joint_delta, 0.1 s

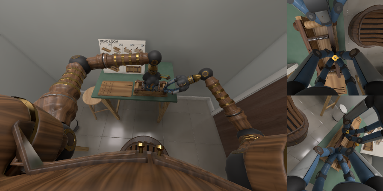R joints 69 49 -87 112 93 -78 34, 572 -119 91, -5 76 -64, 100 7 0, 7, tips 0 -14 178, 11 -1 178, 2 13 179, -6 0 172. L joints 28 75 -91 113 76 -95 124, 563 4 100, -1 0 -100, -77 -64 0, 19, tips 0 19 178, 19 0 178, 0 -19 179, -19 1 178. Torso joints 296. Base. Camera 104 7 726, 52 6 -85, 12 -99 0

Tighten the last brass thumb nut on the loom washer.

R500497497498498501498493t500503499i496500498m499495497r492500505 L501519486501513524264485t500487493i478500487m501524485r523499486 B500500500
